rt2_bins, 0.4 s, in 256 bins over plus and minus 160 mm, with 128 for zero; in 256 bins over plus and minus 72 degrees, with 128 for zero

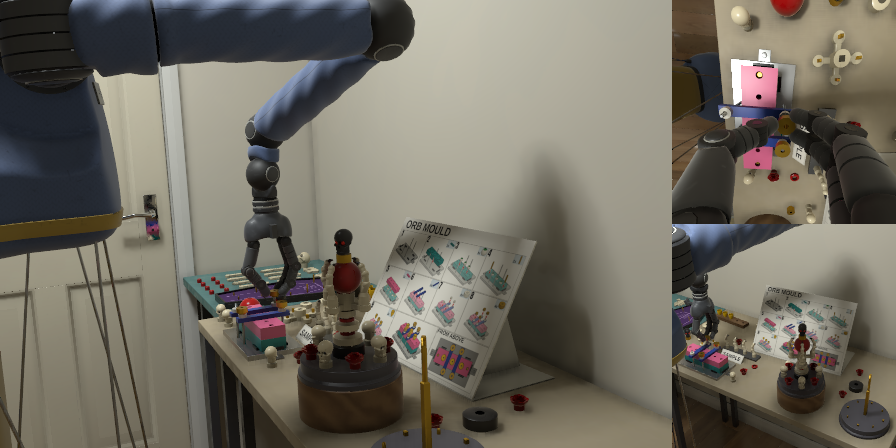R 511 108 118, 2 0 -100, 100 3 2, 14, tips 0 -19 176, 15 17 178, -15 19 178. Base. Camera 53 -1442 505, 37 92 -15, 92 -38 -5

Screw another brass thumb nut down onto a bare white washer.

0 128 128 126 127 128 128 255 128 128 128 128 128 128 128 128 128 128 128 128
